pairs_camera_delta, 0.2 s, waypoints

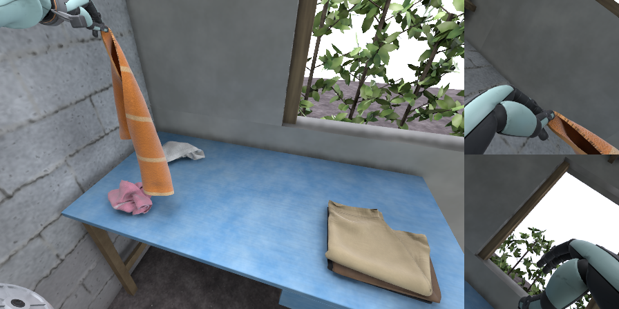R 445 60 400, -4 16 99, 12 -98 16, 47, tips 13 9 105, 18 69 105, 3 69 105. L -312 -289 523, 5 25 97, -5 97 -25, 0, tips 26 -47 99, 16 -46 106, 4 -31 98. Base. Head 26 34. Camera 1514, -1 -81 -58

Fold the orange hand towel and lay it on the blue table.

R: position x=+0 y=+0 z=+0 rotation rx=+0.0 ry=+0.0 rz=+0.0 grip=+1 thumb thumb_x=+0 thumb_y=+0 thumb_z=+0 index index_x=+0 index_y=+0 index_z=+0 middle middle_x=+0 middle_y=+0 middle_z=+0 | L: position x=+0 y=+0 z=+0 rotation rx=+0.1 ry=+0.0 rz=-0.1 thumb thumb_x=-6 thumb_y=-25 thumb_z=-19 index index_x=-1 index_y=+28 index_z=-17 middle middle_x=+0 middle_y=+0 middle_z=+0 | base forward=+0 left=+0 turn_left=+0.0 | head pan=-0.1 tilt=-0.1
